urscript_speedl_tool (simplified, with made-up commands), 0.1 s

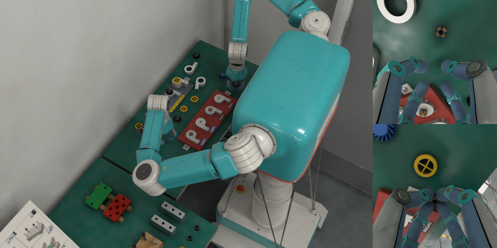R 117 1573 1247, 0 100 0, 60 0 -80, 10, tips 0 -12 123, 12 0 123, 0 12 123, -12 0 122. L -174 1564 1001, 1 100 0, -95 0 30, 26, tips 0 20 123, 20 0 123, 0 -20 123, -19 0 123. Base. Camera 2415, -5 83 56, 100 6 0

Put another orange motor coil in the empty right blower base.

right: speedl(in_tool([-0.195, -0.007, -0.052, 0.00, 0.00, 0.25]), a=5)
right: rq_move(255)
right: set_thumb([0.000, 0.000, 0.000])
right: set_index([0.000, 0.000, 0.000])
right: set_middle([0.000, 0.000, 0.000])
right: set_ring([0.000, 0.000, 0.000])
left: speedl(in_tool([0.071, 0.096, 0.023, 0.03, 0.00, 0.26]), a=5)
left: rq_move(202)
left: set_thumb([0.000, 0.000, 0.000])
left: set_index([0.000, 0.000, 0.000])
left: set_middle([0.000, 0.000, 0.000])
left: set_ring([0.000, 0.000, 0.000])
set_base([0.000, 0.000, 0.00])
